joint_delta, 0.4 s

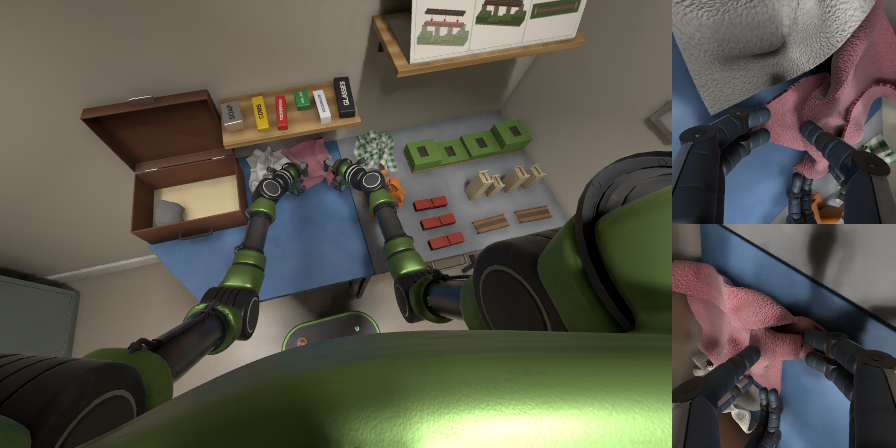R joints 1 5 78 73 -31 101, 644 -133 32, 49 29 -82, -71 -41 -57, 42, tips 0 -32 146, 12 27 146, -12 28 146. L joints -18 15 67 58 -25 116, 654 -30 26, 37 -31 -87, 66 -57 49, 28, tips 0 24 145, 12 -21 146, -12 -20 146. Torso joints 686. Base. Camera 91 -15 869, 40 -10 -91, -24 -97 0

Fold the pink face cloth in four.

R503472534444457541502t500502500i500502501m500503502 L485450556450495551507t500500500i500494502m500491501 B500500500
